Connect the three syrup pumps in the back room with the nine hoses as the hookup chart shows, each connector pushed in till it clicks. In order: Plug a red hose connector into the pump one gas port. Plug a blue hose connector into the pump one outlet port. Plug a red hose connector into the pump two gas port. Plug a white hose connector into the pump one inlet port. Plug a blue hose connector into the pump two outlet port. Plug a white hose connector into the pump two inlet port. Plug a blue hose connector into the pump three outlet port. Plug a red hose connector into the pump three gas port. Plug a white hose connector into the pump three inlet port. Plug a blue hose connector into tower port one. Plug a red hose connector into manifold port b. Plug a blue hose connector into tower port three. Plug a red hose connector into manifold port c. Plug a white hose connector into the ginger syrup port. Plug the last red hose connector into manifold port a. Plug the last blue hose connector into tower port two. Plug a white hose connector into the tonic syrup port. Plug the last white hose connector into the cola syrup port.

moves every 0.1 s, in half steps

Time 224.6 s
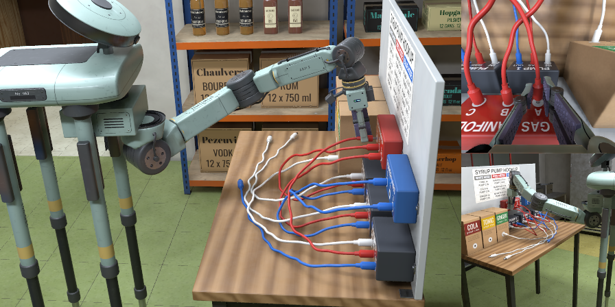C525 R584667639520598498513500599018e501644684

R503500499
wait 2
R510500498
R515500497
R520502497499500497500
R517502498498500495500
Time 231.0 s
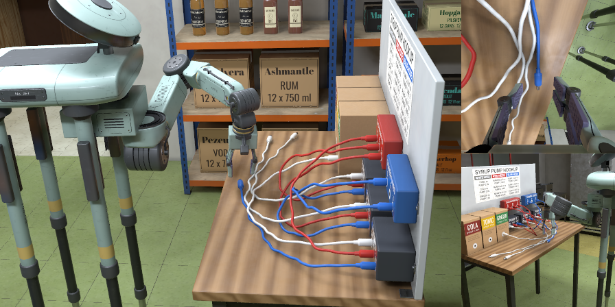C525 R495701661492598521400493494056e449640723

hold
R500510500499500502470
R500522500
R498534499499500502500
R496540500500500504500
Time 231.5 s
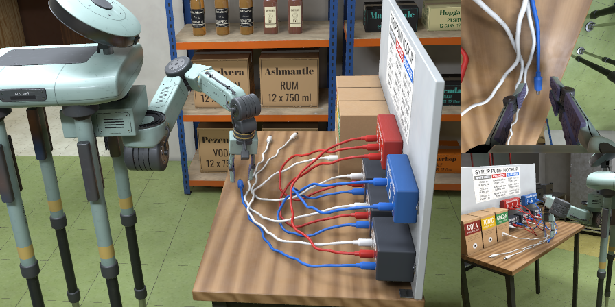C525 R495706661490597520401491494039e450642723

R496536500
R498530499499500502500
R498520499
R499512502
hold
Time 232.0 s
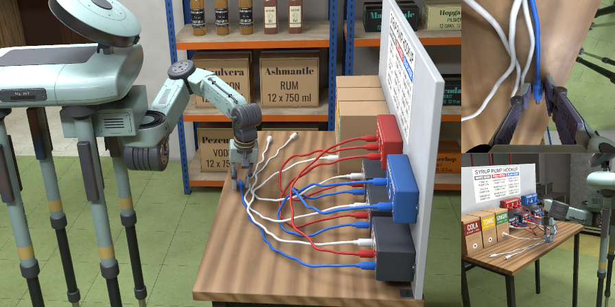C525 R494713661489597520401490494026e451645724

R500500500
R500500500500500500474
R500500500
hold
hold
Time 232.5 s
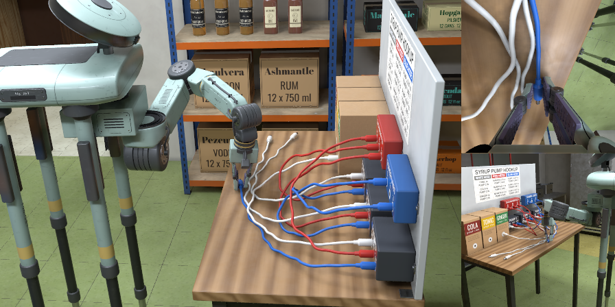C525 R494713661489597520401490494018e451645724

hold
hold
hold
hold
R502486496500502500500
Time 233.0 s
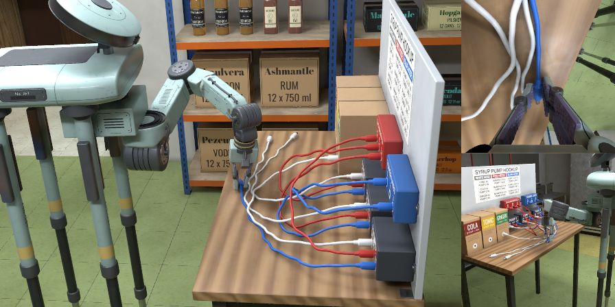C525 R494712661489597520401490494017e451645724

R504468493500506500500
R504440488500512500500
R506416483500516500500
R509402473502522501500
R513406462501526503500e531456471
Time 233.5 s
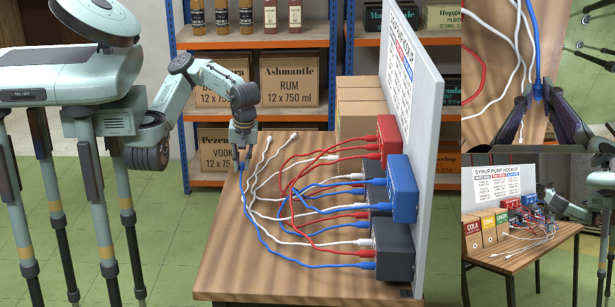C525 R496692656492597522401490509017e453638721

R518418448500530500500e541458465
R519432438498536499500e551464459
R519450429498538499500e561474457
R520460422499538497500
R519468424499538497500
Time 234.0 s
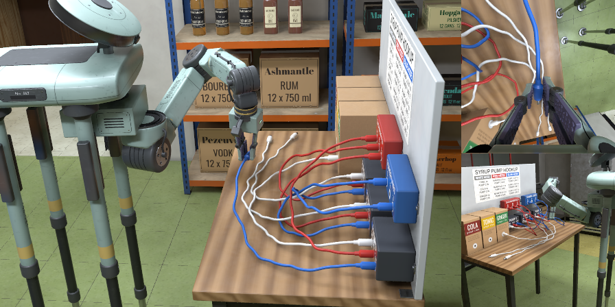C525 R501678640500597522408491538017e467629709

R520470422497538496500
R522472423497538496500
R520472422496538498500
R519472424496538498500
R520470422497538496500
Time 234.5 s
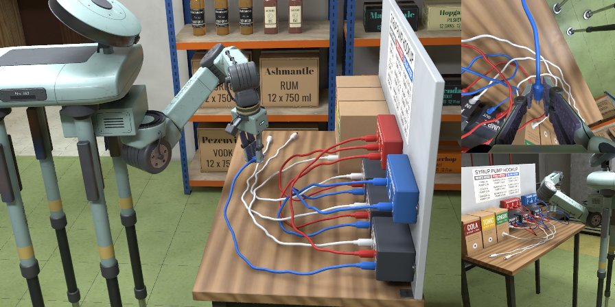C525 R507669617510598519430494571017e482625694

R521472425497536496500
R519472424496538498500
R519470424495538497500
R519470424495538497500e550518438
R522472423496538498500e552524435
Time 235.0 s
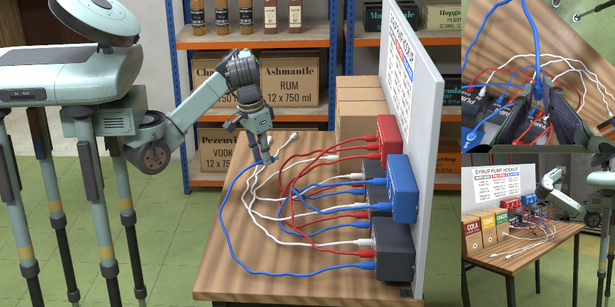C525 R512660596517598510459497591017e494625678

R526476423496536498500e538512434
R538478423496536498500e529506436
R552484421496538498500e527508435
R570494426496534498500e528514438
R583504435496528498500e525520443
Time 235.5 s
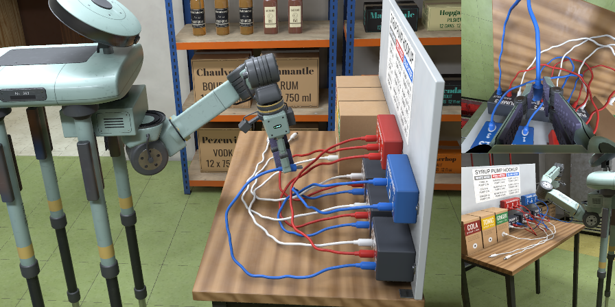C525 R526656575520598502491499600017e503628659

R595514448498522499500e522524448
R597522460498518499500e519524456
R602526465498514499500e519526456
R603528466499512497500e514522451
R602528469499512497500
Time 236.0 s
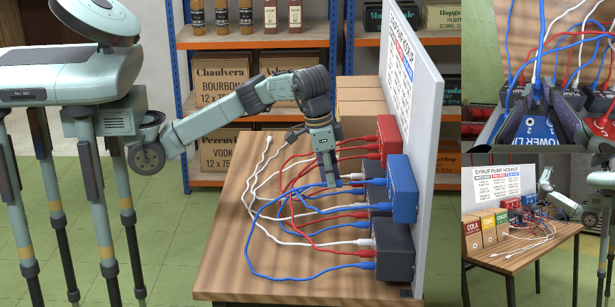C525 R552662564519598499507499600017e508635644

R598524472497510496500
R586518477497508496500
R569510484
R547504493
R528502499
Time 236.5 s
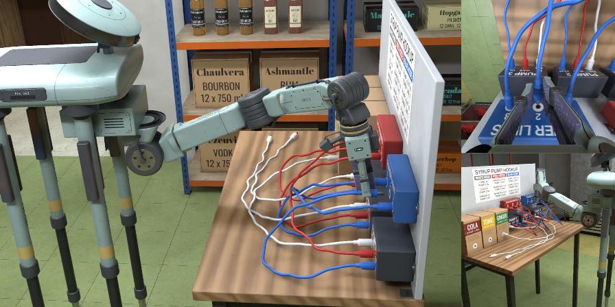C525 R570666559520598497512501599017e510639630

R514500503501500498500
R506500501
hold
hold
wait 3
R500502500
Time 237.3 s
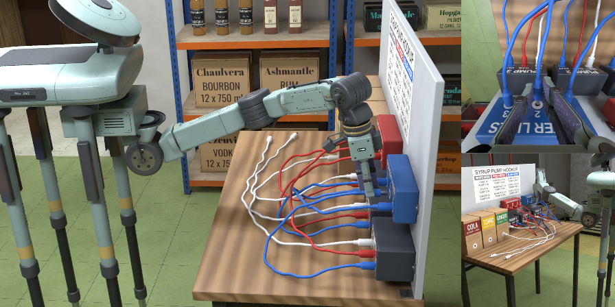C525 R571666559520598498512500599017e509639628

R503502499500498500500
R505502498
R505502498
R505500498
R507500499
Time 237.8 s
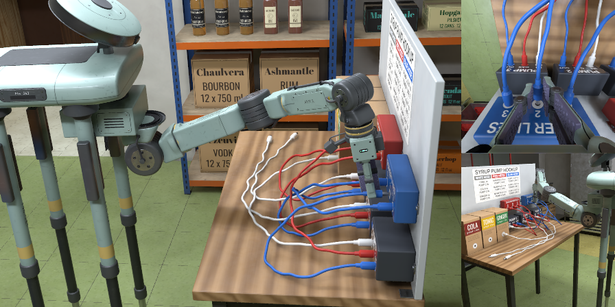C525 R572666559520598498511500599017e509640627

R507500499
R509500500
hold
hold
hold
hold
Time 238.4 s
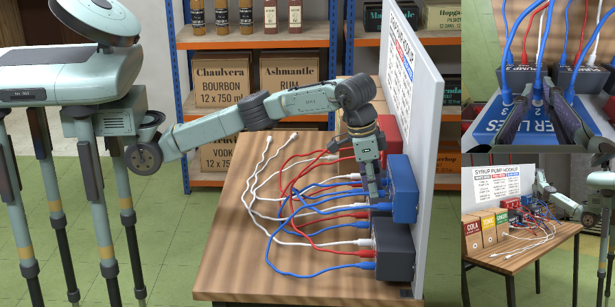C525 R573666558520598498511500599017e509640626

R509500500
R516500499
R519500498499500497500
R519502498498500495500
R522502498499500493500
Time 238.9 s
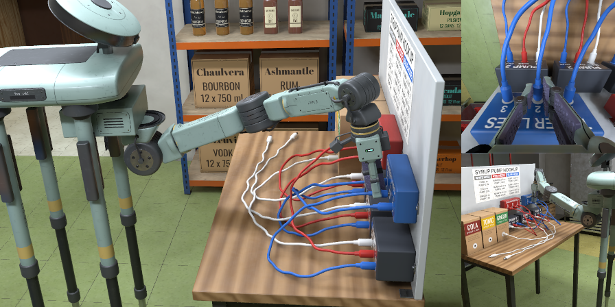C525 R575666558520598498512500599017e509640623

R524502497499500493500
R523502499497500492500
R522502498
hold
R519502498
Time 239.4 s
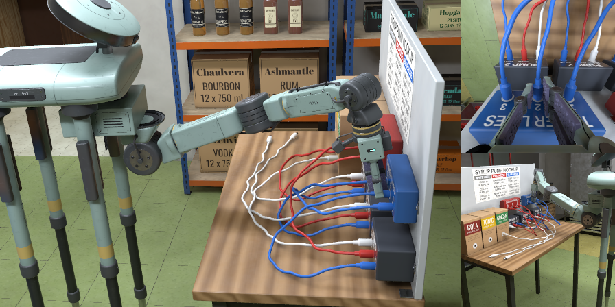C525 R576666558520598497512500599017e509640622

R512502499498498495500
R504500500499498497500e499492511
R499500502500500500500e498492508
R495500502
R495500502501500503500
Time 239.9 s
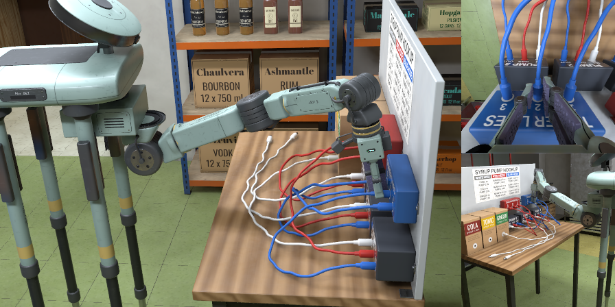C525 R576666558521598497512500599017e509639624

hold
hold
R497500501
R500500500501500503513
hold
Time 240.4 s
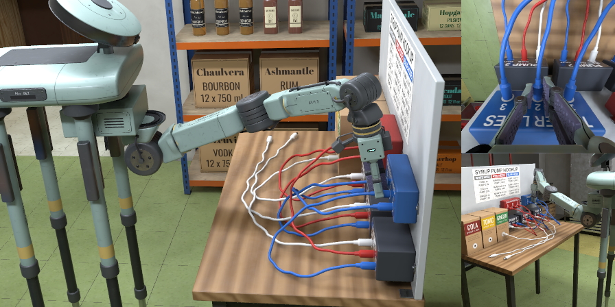C525 R576666558520598497512500599017e508639623

R500500500500498500500
hold
R500498500500500500500
R497486501
R493470501
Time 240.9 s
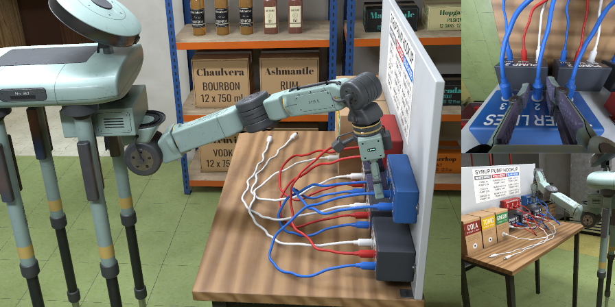C525 R576665558520598498511500599030e508639622

R487452507
R485442517500496500500
R481458542500492500500
R475480570500488500500e508482590
R475496593500484500500e507488616
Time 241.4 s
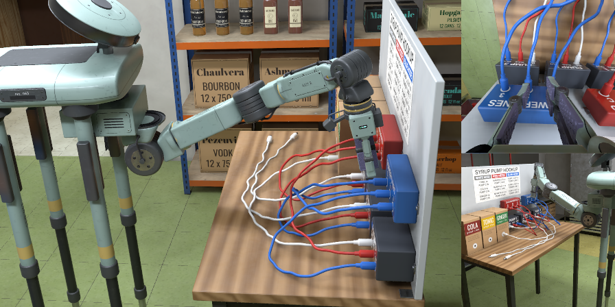C525 R571654567521598499506500600030e507633631

R472502602500480500500e502494618
R469504603501480503500e493496614
R469504608501480503500
R470504606499480502500
R468506605501480503500
